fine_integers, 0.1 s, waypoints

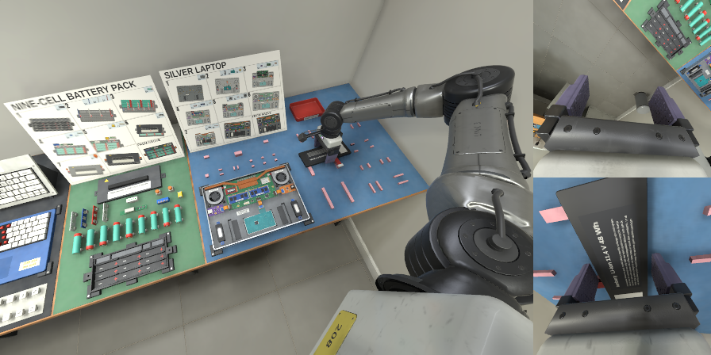R 350 -556 23, -11 6 -99, 87 -48 -13, 83. L 512 403 416, 0 0 -100, 0 -100 0, 94. Base. Head -48 62. Camera 203 -48 693, 31 -35 -88, -74 -67 0
34952,-55569,2320,-26087,-15399,961,8319,51157,40283,41637,31408,7,4,9400,0,0,0,-8376,10812

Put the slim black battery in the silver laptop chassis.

34938,-55571,2355,-26006,-15515,840,6619,51164,40289,41564,31405,10,3,9400,25,62,-2,-8256,10798
